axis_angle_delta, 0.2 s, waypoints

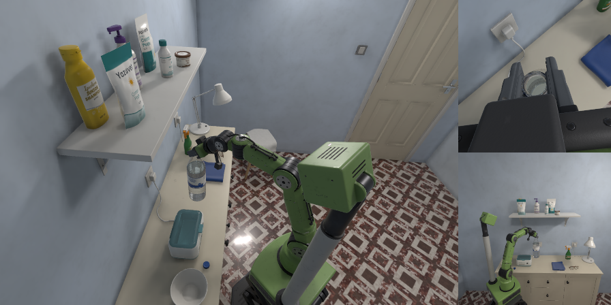R 559 136 432, 75 17 -64, 21 -98 -1, 28. Camera -103 532 1081, 56 -52 -65, -65 -76 4

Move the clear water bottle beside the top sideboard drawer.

position: -0.5 -4.5 -1.7; rotation: -0.02 0.02 -1.00 4.5; gripper: 0.0
